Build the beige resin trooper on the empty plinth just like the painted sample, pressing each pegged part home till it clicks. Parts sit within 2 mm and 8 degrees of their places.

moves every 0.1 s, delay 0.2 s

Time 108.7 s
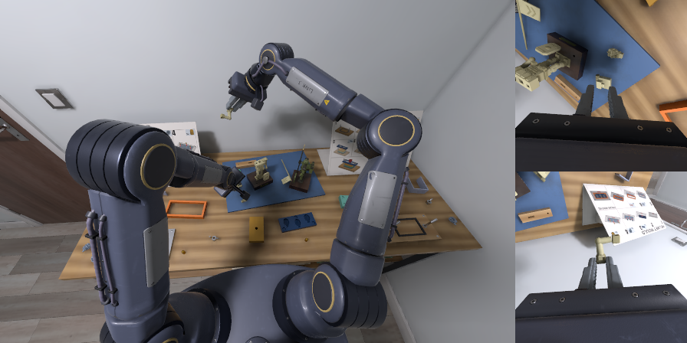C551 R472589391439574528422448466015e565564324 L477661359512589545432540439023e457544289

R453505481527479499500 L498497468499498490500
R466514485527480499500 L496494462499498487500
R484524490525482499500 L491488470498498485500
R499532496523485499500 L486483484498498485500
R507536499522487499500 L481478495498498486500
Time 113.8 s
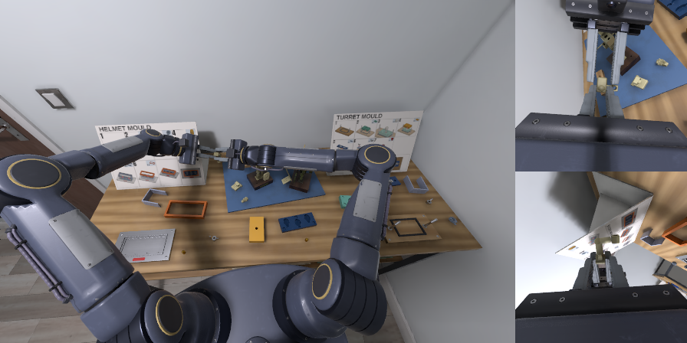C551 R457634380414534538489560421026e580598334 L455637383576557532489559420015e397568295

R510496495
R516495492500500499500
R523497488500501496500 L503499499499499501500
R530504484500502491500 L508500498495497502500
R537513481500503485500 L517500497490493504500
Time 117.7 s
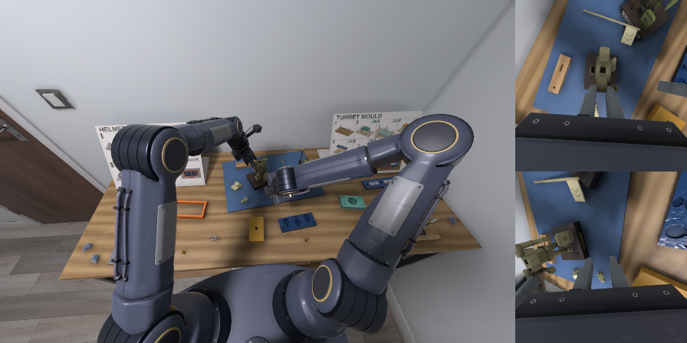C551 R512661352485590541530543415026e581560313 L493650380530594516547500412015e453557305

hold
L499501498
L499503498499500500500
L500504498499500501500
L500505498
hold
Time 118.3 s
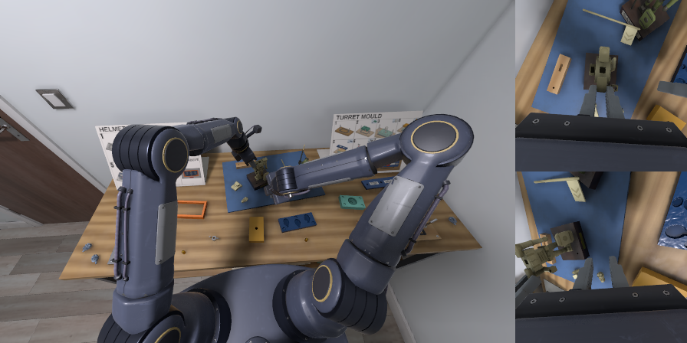C551 R512661352485590541530543415026e581560313 L493650380530594516547500412015e454557305

hold
L499506498
L500508498
L500509498498500502500
L500509498
hold
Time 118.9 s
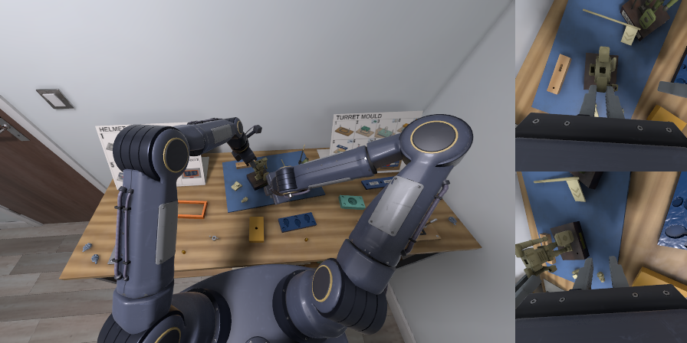C551 R512661352485590541530543415026e581560313 L494651381530594516547500412015e454558306

hold
L500506498499500501500
L500503498500500500500
L500501498
L499499499
L499498499
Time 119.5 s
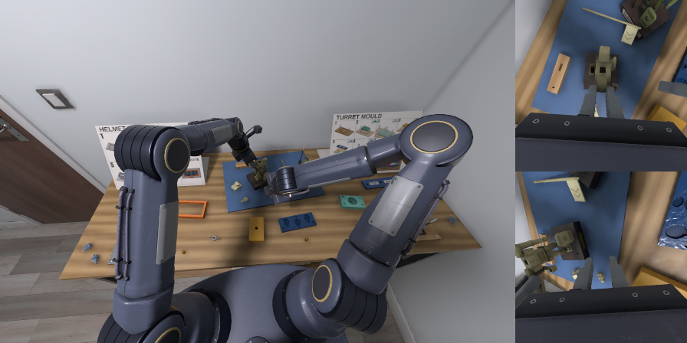C551 R512661352485590541530543415026e581560313 L493651380529594516547500412015e454558306

hold
L500498499501500499500
hold
hold
hold
hold
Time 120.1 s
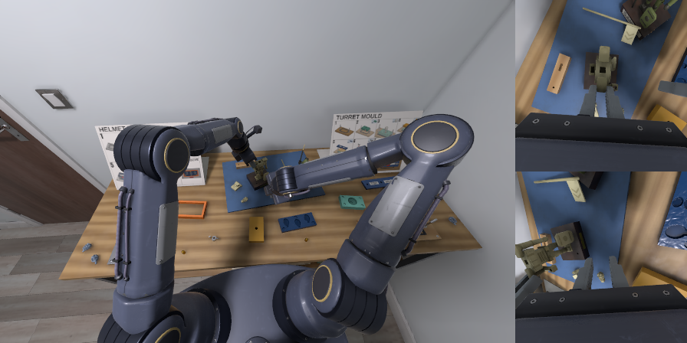C551 R512661352485590541530543415026e581560312 L493651380529594516547500412015e454558305

hold
L500497499
hold
hold
L499497499500500499514
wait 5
L499499499
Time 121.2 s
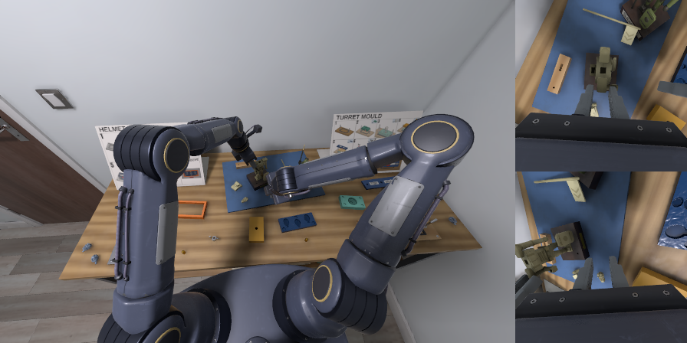C551 R512661352485590541530543415026e581560312 L493650380529594516547500412029e454557305

L499496498
L497492497
L494489496501499500500
L488495494502496499515
L481506491503492497500
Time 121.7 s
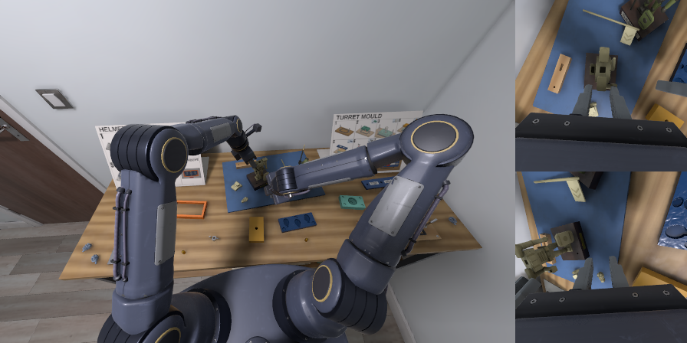C551 R512661352485590541530543415026e581560312 L493648380530594516547500412029e453556304

L473520489504488496500
L467532487505484494500
L466539487505484494500
L470538489504486494500
L478534492503489495500
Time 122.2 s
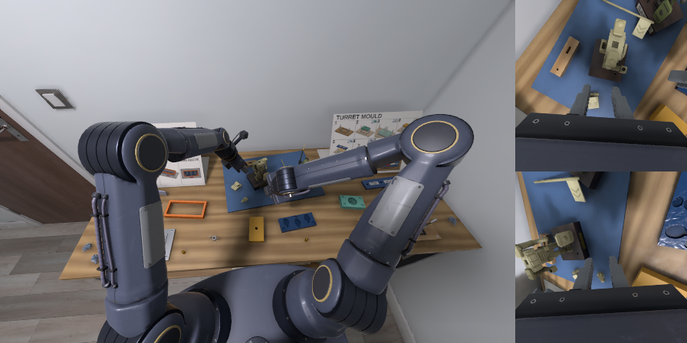C551 R512661352485590541530543415026e581560313 L482655376532591527562501422041e445552301

L487526497503493497500
L495517500502496498500
L500509500
L501503500
hold
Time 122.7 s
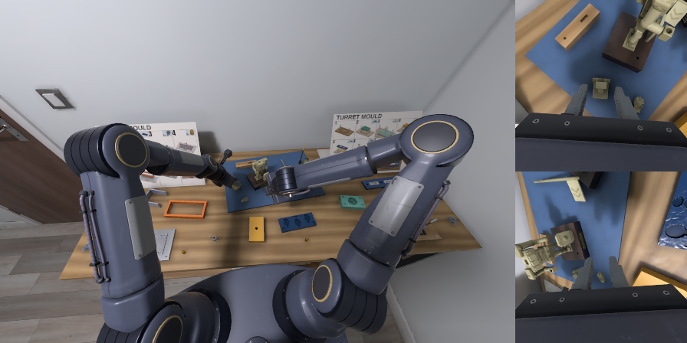C551 R512661352485590541530543415026e581560313 L472671373533587537575500434044e434558306

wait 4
L500500499
hold
hold
hold
L501503500
L502506502
L504511504
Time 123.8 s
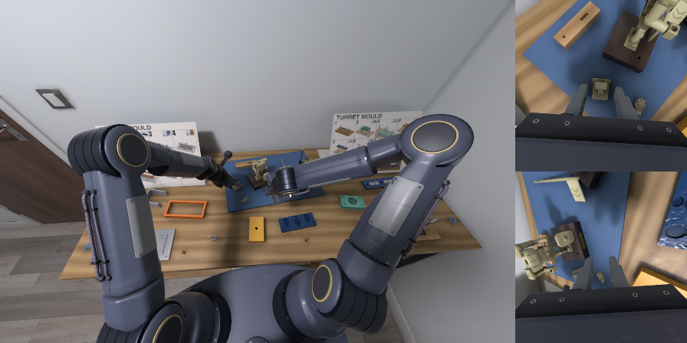C551 R512661352485590541530543415026e581560313 L472672373533587538575500434044e434559307

L506514506
L505513505
L503508503
L501503501
hold
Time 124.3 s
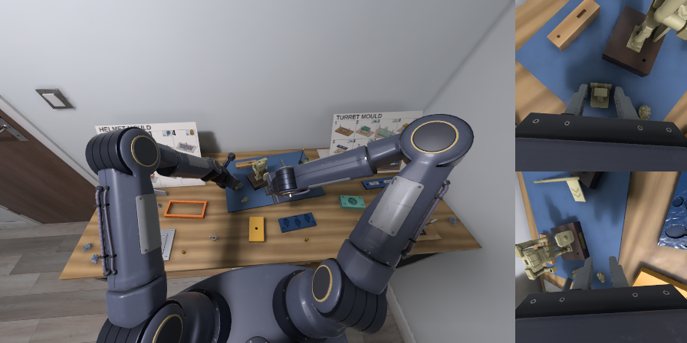C551 R512661352485590541530543415026e581560312 L475678376533587537575500434044e436564311

hold
L500500499500501500460
L500500499500501500460
L500499499500500500460
hold
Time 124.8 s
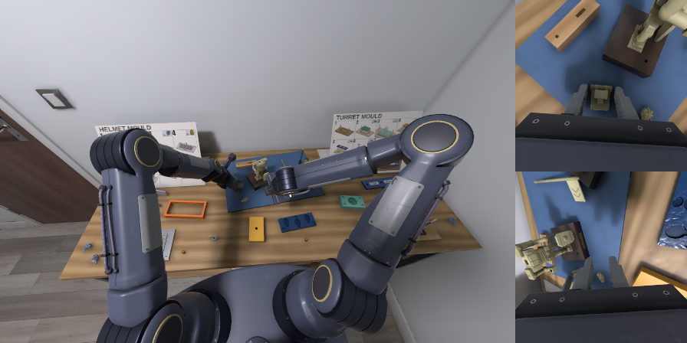C551 R512661352485590541530543415026e581560313 L475680376533587537575500433044e436565312

L500499499500500500472
hold
hold
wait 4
R496497501501497502523 L499496499
R491494504502494504500 L499492499
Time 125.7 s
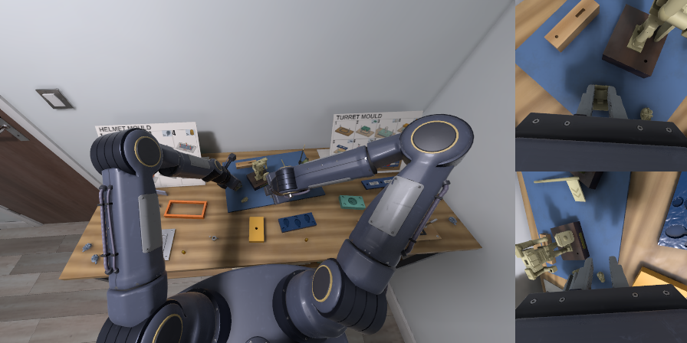C551 R512661352485590541530543415026e581560313 L475679376533587537575500433021e436565312

R484489508503488509500 L500485498502501500500
R476485511504483513500 L501480497505503499500
R472481514507479516500 L502479495510506498500
R469480515509478517500e519518502 L502480493516510498500
R468480515510479517500e519525508 L503481491522513498500
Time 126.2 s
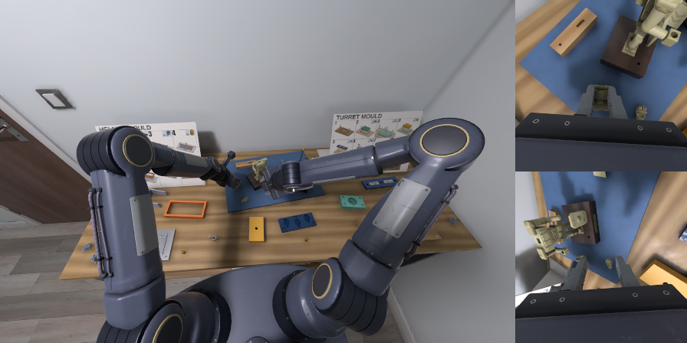C551 R504656356464584540540553425049e584561311 L475673376535584541572503431021e434562309

R470483514510481516500 L504482490526513499500e436526492
R474490513508486512500 L504481490529513499500e441532492
R480498510506492508500 L505481490530512500500e450535493
R485503506503496504500 L505480489531511501500e458536494
R490504503 L504480488531509502500e469534497
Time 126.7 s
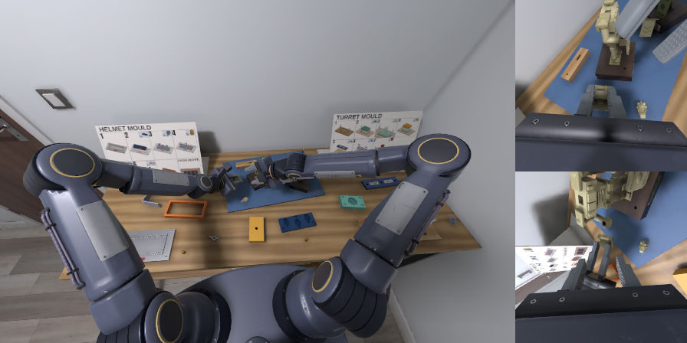C551 R489648364432564535544574449049e593573315 L477663371548560564556535425021e407569304

L504482488529507502500
L504485489525505502500
R500500499 L504489491519503502500
L502493494512502502500
L501497497506501501500
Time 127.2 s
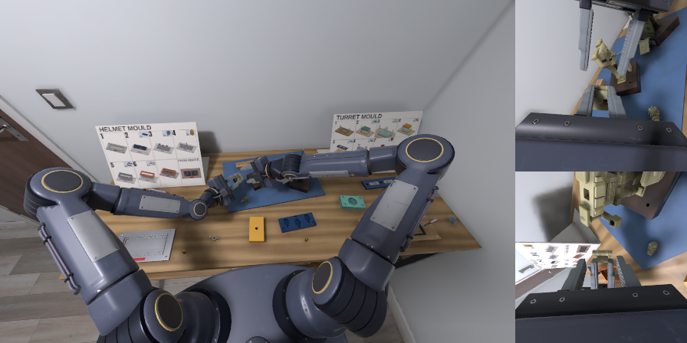C551 R486650366430562534543576451049e591577319 L479654365556525579544572446021e392585302

hold
hold
hold
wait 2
R501499499
hold
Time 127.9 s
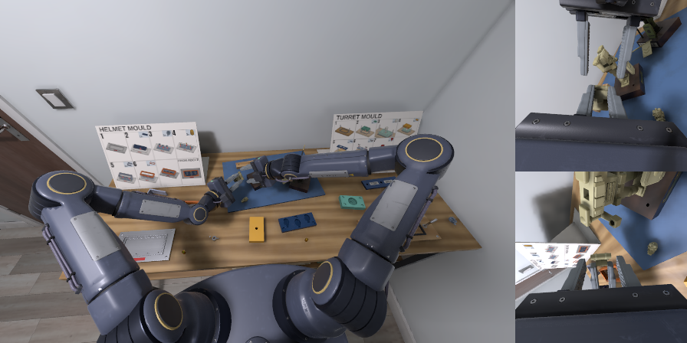C551 R486650366430562534543576451049e591577319 L480653365556520580543576451021e390589303

hold
R500500498
hold
hold
R497501500
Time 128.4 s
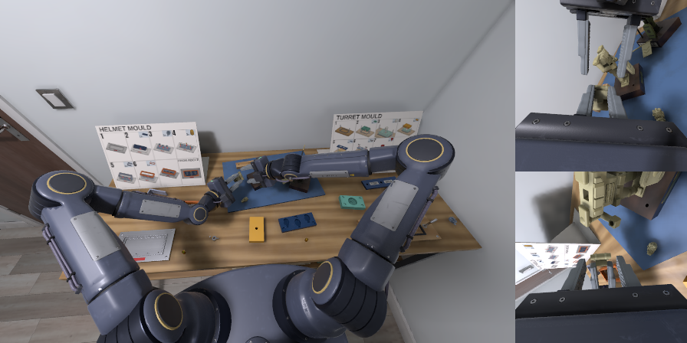C551 R486650366430562534543576451049e591577319 L480653365556520580543576451021e390589303

R494504502
R490507503500499500500
R488509505
R489508504
R493506502
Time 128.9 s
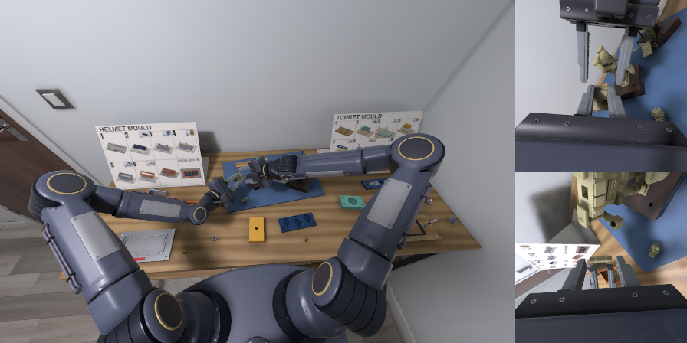C551 R483652367429562534544576451049e589578321 L480653365556520580543576451021e391589303

R497503500
R499500499501500500500
hold
R500499499500500500460
R500500499500500500460
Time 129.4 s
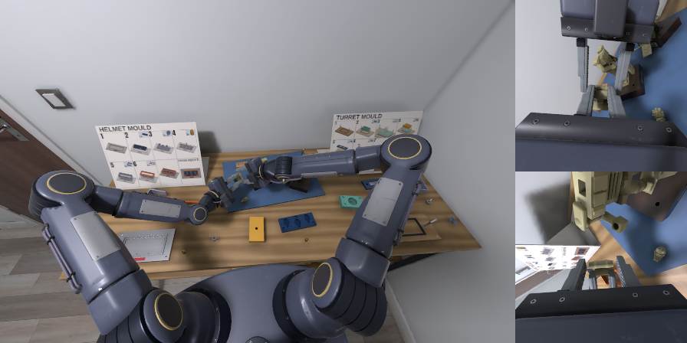C551 R480655368429562534544576452049e587582325 L480653365556520580543576451021e391589303

R500500499500500500460
hold
hold
R500499498500500500462
hold
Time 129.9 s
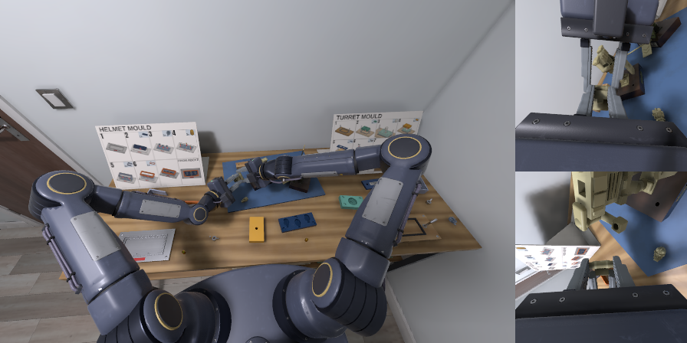C551 R480655368429562534543576451037e587581325 L480653365556520580543576451021e391589303

hold
hold
hold
hold
L500499499500500500511
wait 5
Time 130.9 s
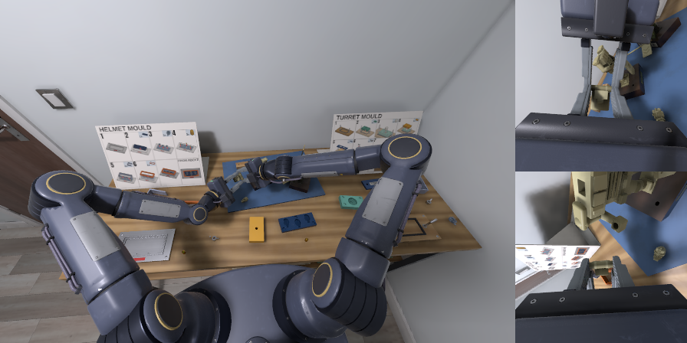C551 R480655368429562534544576451037e587581325 L480653365556520580543576451032e390589302

L499499498
L498499496
L494498491
L491496486
R500497499502499499500 L488494485501500504500
R501493500504498496500 L487492489502500509500
R502486502508495492500 L487491496503501517500
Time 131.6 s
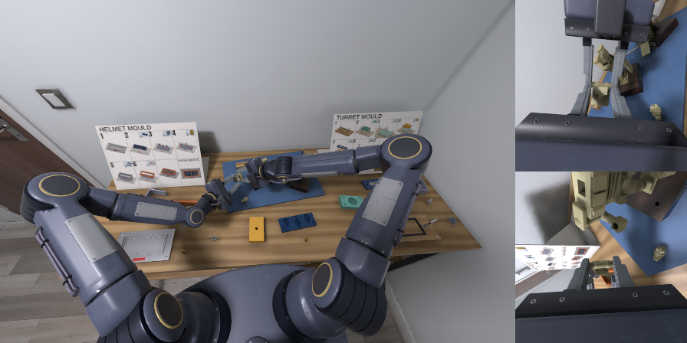C551 R480655368429562534543576451037e587581325 L477652361556520580543576451032e388587300

R503476504512492487500 L488490504503503524500
R505469506515489482500 L489489510504504529500
R506465507517485479500 L489488512503506532500
R508469513517483477500 L488487513502507533500
R511478520517482476500 L488487513502508532500
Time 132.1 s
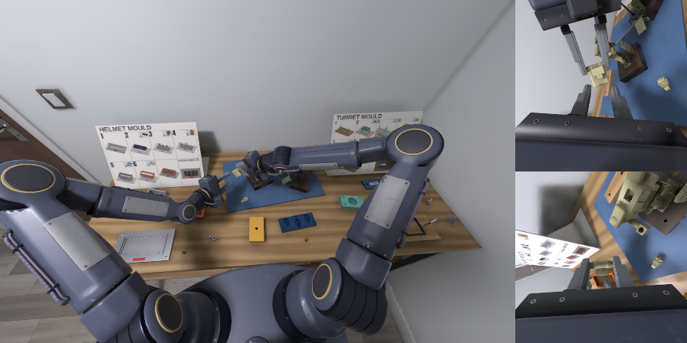C551 R482645370437569537562573471037e583571321 L471647361550534580512588455032e396567293

R514487528516482476500 L488487513501510531500
R517494535515481476500 L487486513500511531500
R518502536513480475500 L487486512499512531500
R517509533511480475500 L489487512498513530500
R514516525510482478500 L488487512497515529500
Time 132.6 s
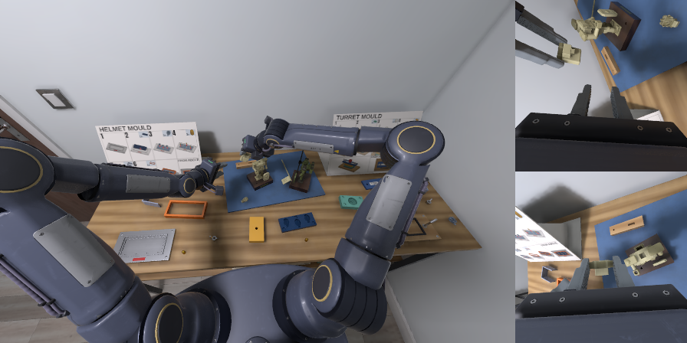C551 R488635383457580542590541515037e580570322 L464641369535557574453579461032e414547284

R512521515508485482500 L487486512496516529500
R509520504505490487500 L487486511495517528500
R507515497502495493500 L488487511495518527500e511501504
R504510495501498497500 L487488511494517525500e505504508
R502505496 L489489509493516523500
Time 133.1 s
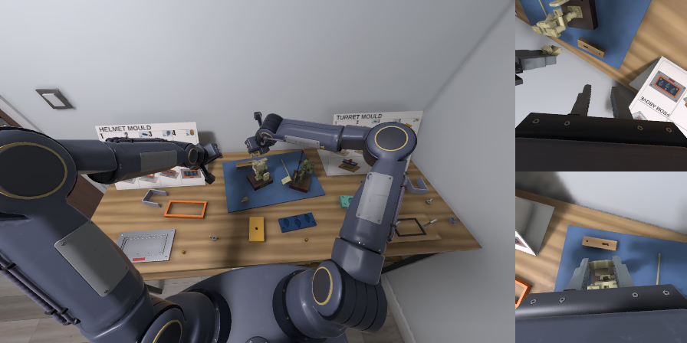C551 R495644394475586544589502546037e575575328 L457634376518576562410539479032e430540280

L491490507494514518500
R501500498 L495493504496510511500
L496496502497505506500
hold
L500499499500500501500
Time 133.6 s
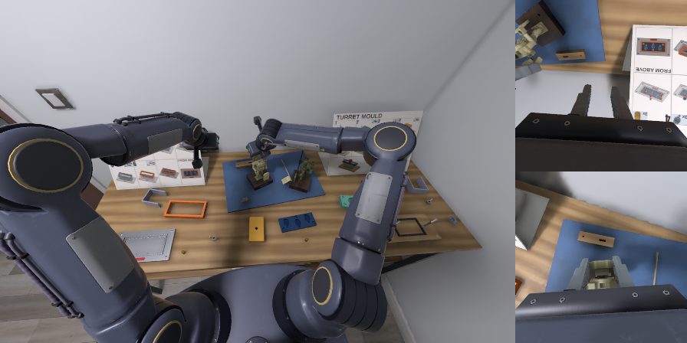C551 R497647393477587544588500547037e575575328 L452628380504586550400502503032e431542283

hold
hold
R500500497
R501501496
R502501495501500500500
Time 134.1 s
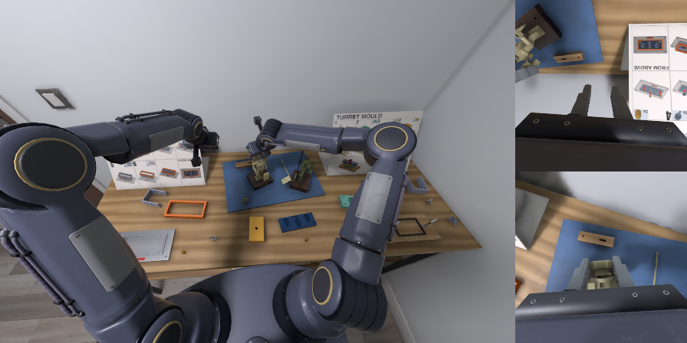C551 R497647393477587544588500547037e575575328 L452628381502587549400500505032e432542284

R501502496
R500503497
R500504498
R500504499
R500503499
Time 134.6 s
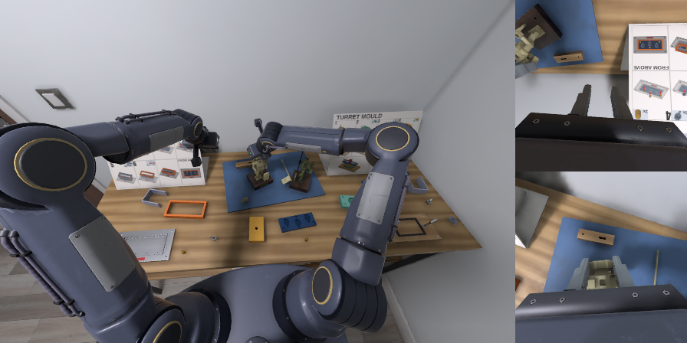C551 R497648392477586545588499547037e576575327 L452628381502587549400500505032e432542284

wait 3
R500501499
R500502499
R501503498499500500500
R501505498
hold
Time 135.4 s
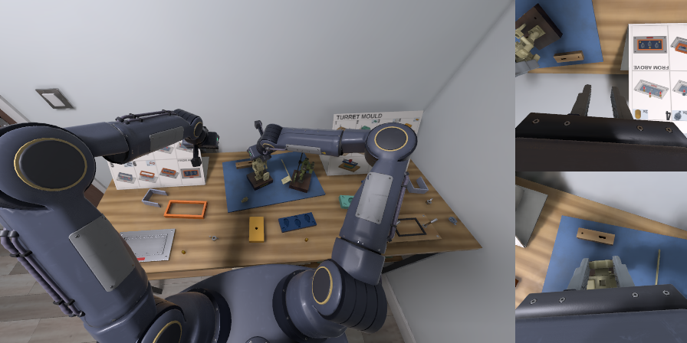C551 R497650392476586545588499547037e576576328 L452628381502587549400500505032e432542284

hold
R501506498499501499500 L500500500
R501507498
R502508498498500499500
R502508498
hold
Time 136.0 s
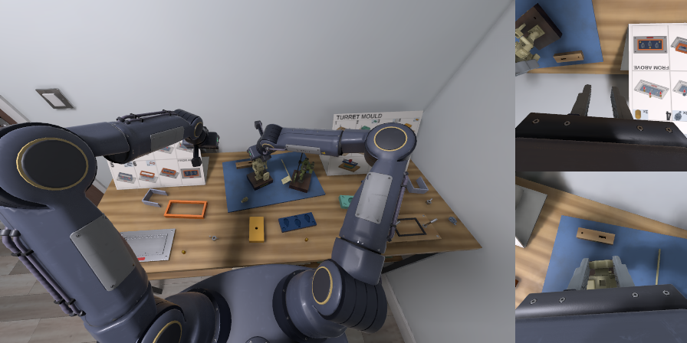C551 R497650392477586545588499547037e576576328 L452628381502587549400500504032e432542284

L500499499
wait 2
R502506498
R502504498500500500500
R501501498
R500499498
R500499499501500500500
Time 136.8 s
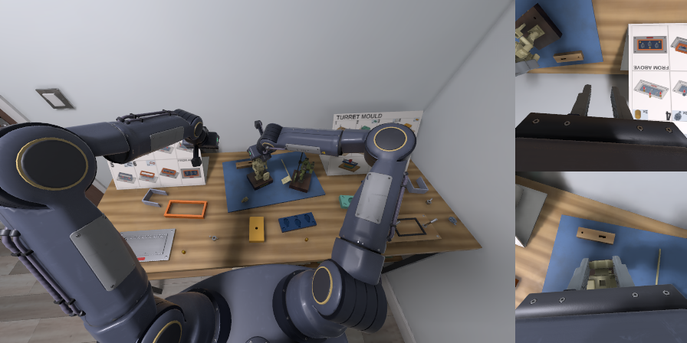C551 R497650392476587544588500547037e576576328 L452628381502587549400500504032e432542284

hold
hold
R500499499
R500499499500500500514
hold
hold
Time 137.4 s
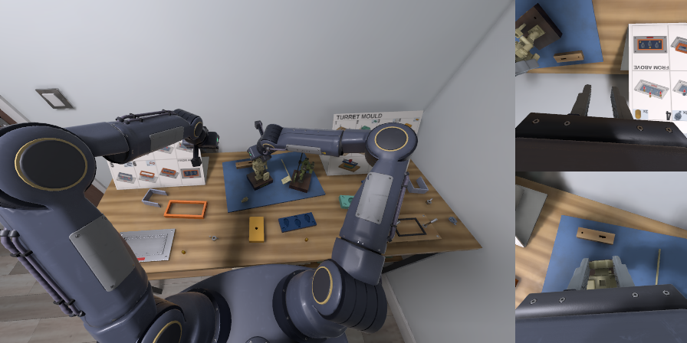C551 R497650391476586545588500547037e576575328 L452628381502587549400500505032e432542284

hold
hold
hold
L500499500500501500500
R500496498 L500499504500504502500
R500493496 L500500509501508504500
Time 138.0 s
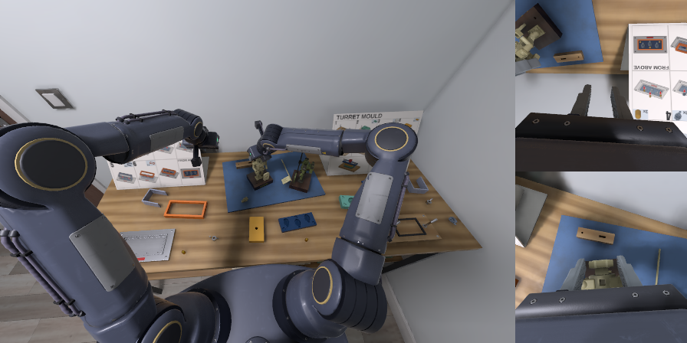C551 R497650391476586545588500547051e576576327 L452628381502587549400500505032e432542284

R500488493499502500500 L501500518502515508500
R499485488497504501480 L501499527502521512500
R494486479494509503500 L501499530502522514500
R488490470490516504500 L501499527503521513500
R482494462487523505500 L500499518502515509500
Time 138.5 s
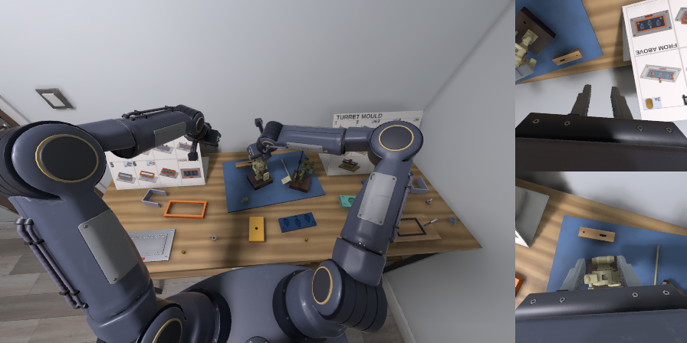C551 R497646389477587544589501545051e576573326 L452628389503586550404488525032e431546290

R478498456484527505500 L499499510501508505500
R476501454483529505500 L500499504501504502500
R478504457484529503500
R482512462485530502500
R485522469486531501500
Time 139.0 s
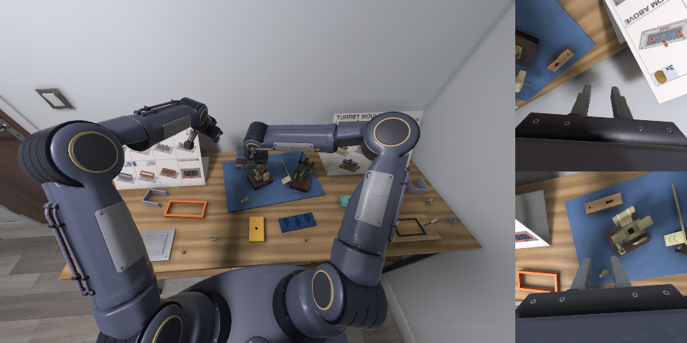C551 R488644369485594529599516501031e567566325 L452628398502586552416474547032e431551297

R491534478487531500500
R494542484487530499500
R497546488488529498500
R498543491491525497500
R499534493494517498500
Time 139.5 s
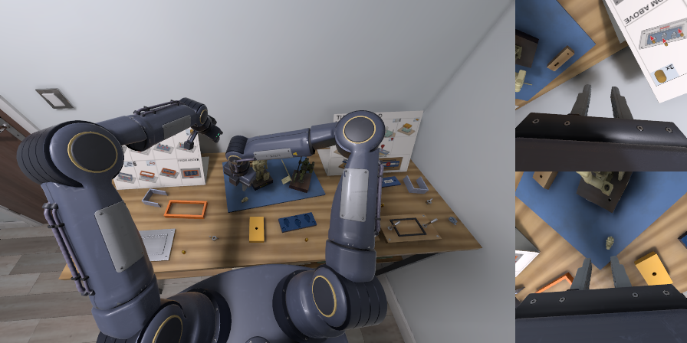C551 R481658354495599510583510445031e554570330 L452628398503585552415474547032e431551297

R499525496497510499500
R500515498499505500500
R500506499
hold
R500500499
